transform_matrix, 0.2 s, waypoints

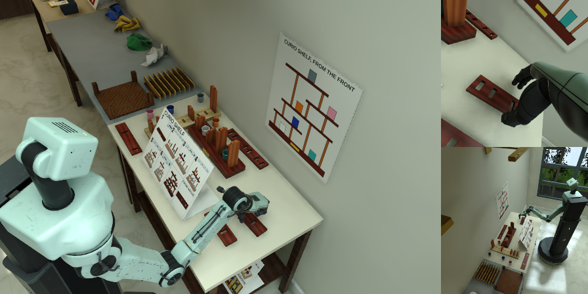R 286 583 830, 1 0 -100, 38 93 0, 80, tips 20 7 148, 31 106 150, 8 106 150, -14 48 80. Base. Camera 564 -245 2111, -33 61 -72, 86 50 4
matrix: -0.925 0.380 0.006 0.286 0.380 0.925 0.003 0.583 -0.004 0.005 -1.000 0.830; gripper: 0.080; thumb: 0.020 0.007 0.148; index: 0.031 0.106 0.150; middle: 0.008 0.106 0.150; ring: -0.014 0.048 0.080
base: 0.000 0.000 0.000

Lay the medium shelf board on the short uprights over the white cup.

matrix: -0.926 0.379 0.005 0.286 0.379 0.926 0.004 0.583 -0.003 0.006 -1.000 0.829; thumb: 0.020 0.007 0.149; ring: -0.014 0.049 0.080
